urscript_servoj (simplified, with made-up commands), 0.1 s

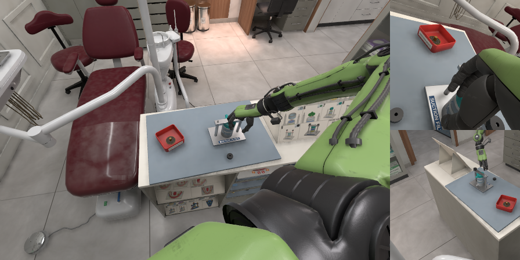R joints -53 102 93 22 79, 394 -425 150, -3 10 -99, 83 56 4, 36, tips 15 21 125, 24 72 126, 6 72 125, -10 40 66. Torso joints 799. Base. Camera 113 -38 745, 50 -30 -81, -52 -86 0
servoj([-0.9165, 1.7857, 1.6256, 0.3872, 1.3739])
rq_move(158)
set_thumb([0.015, 0.021, 0.125])
set_index([0.024, 0.072, 0.126])
set_middle([0.006, 0.072, 0.125])
set_ring([-0.010, 0.040, 0.066])
set_torso([0.799])
set_base([0.000, 0.000, 0.0000])

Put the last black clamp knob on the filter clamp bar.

servoj([-0.9337, 1.7234, 1.7642, 0.1880, 1.3077])
rq_move(160)
set_thumb([0.014, 0.021, 0.125])
set_ring([-0.010, 0.040, 0.065])
set_base([0.000, 0.000, -0.0002])
